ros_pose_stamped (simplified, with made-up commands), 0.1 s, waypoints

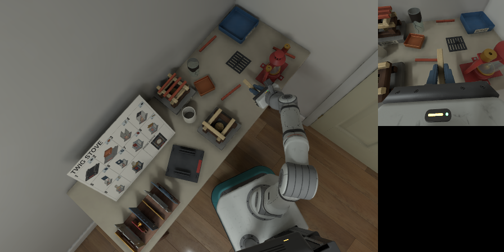R 526 -165 117, 74 17 -65, 29 -96 8, 15. Camera 142 218 1340, 28 -4 -96, -42 -90 -9
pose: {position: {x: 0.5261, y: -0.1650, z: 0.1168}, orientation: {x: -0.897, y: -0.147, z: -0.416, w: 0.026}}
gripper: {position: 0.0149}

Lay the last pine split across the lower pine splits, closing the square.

pose: {position: {x: 0.4896, y: -0.0553, z: 0.1285}, orientation: {x: -0.900, y: -0.172, z: -0.397, w: 0.061}}
gripper: {position: 0.0089}
